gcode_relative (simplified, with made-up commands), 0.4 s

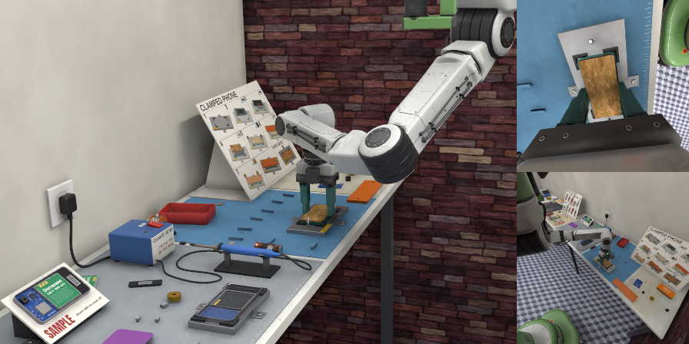R 704 19 855, 0 0 -100, -100 4 0, 53. Base. Camera 195 1702 1448, 35 -90 -27, -93 -36 -4

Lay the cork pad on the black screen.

G91 G1 X0.0 Y0.0 Z0.0 A0.0 B0.0 C0.0 S65.3
